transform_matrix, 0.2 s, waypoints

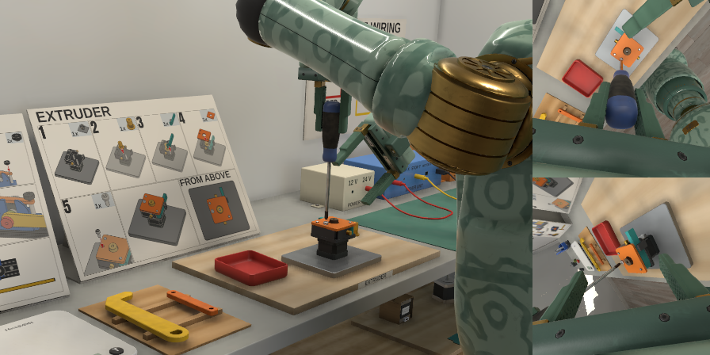R 499 -145 148, 15 75 -65, -27 -60 -75, 90. L 483 -50 258, 1 -1 -100, -92 -40 0, 29. Base. Camera -304 951 450, 66 -71 -22, -73 -69 4
right matrix: 0.950 -0.273 0.153 0.499 -0.292 -0.597 0.747 -0.145 -0.112 -0.755 -0.646 0.148; gripper: 0.090
left matrix: 0.397 -0.918 0.007 0.483 -0.918 -0.397 -0.009 -0.050 0.011 -0.003 -1.000 0.258; gripper: 0.029
base: 0.000 0.000 0.000

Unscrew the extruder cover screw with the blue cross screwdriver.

right matrix: 0.950 -0.272 0.153 0.499 -0.292 -0.597 0.747 -0.145 -0.112 -0.755 -0.647 0.148
left matrix: -0.054 -0.999 0.004 0.483 -0.999 0.054 -0.003 -0.049 0.003 -0.004 -1.000 0.259; gripper: 0.000
